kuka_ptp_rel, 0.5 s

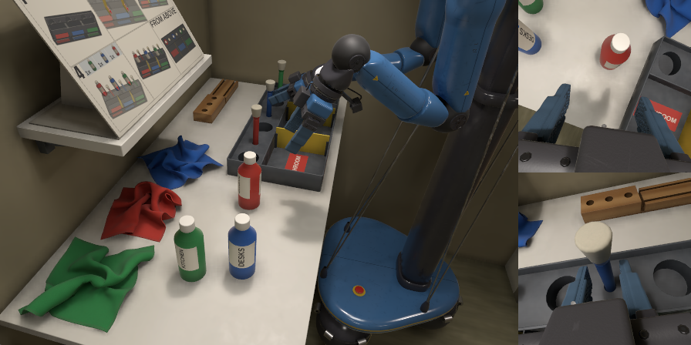R joints -32 -14 104 -40 -44 50, 496 -74 113, 85 0 -53, 0 -100 0, 36. L joints 28 -15 142 7 -101 -13, 370 336 231, 44 9 -89, 21 -98 0, 80. Torso joints 767. Base. Camera 275 1080 704, 18 -77 -62, -97 -25 3

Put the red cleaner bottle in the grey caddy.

R: PTP_REL {A1 1.46, A2 -7.98, A3 14.49, A4 10.21, A5 -8.93, A6 -10.51}
L: PTP_REL {A1 -7.29, A2 6.90, A3 -8.28, A4 -6.96, A5 -0.46, A6 12.73}
L: GRIP(57.1)
